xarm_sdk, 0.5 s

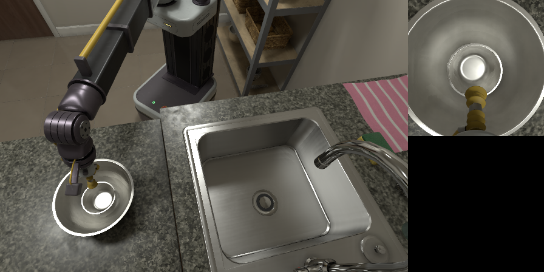R 886 435 99, 28 15 -95, 84 -52 16, 40. Camera 897 760 678, -45 -24 -86, -54 84 5
arm.set_servo_cartesian([885.7, 434.9, 98.7, 170.1, -15.8, 60.6])
arm.set_gripper_position(850)

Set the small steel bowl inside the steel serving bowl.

arm.set_servo_cartesian([850.7, 417.0, 150.3, 157.2, -32.3, 65.9])
